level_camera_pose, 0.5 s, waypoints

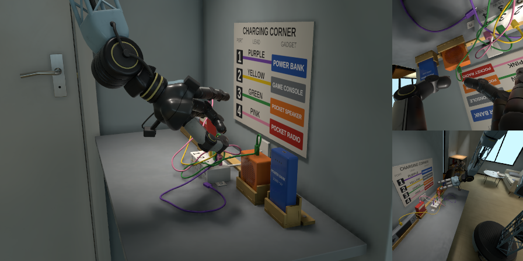R 57 242 827, 77 61 21, -1 -31 95, 26, tips 0 -26 158, 30 125 157, 0 24 160, -30 124 157. Camera 393, -1 27 96, 100 2 0
R514560457577561521499469595026t500500500i500500500m500500500r500500500

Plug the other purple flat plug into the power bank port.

R508555455571568518542438566026t500501500
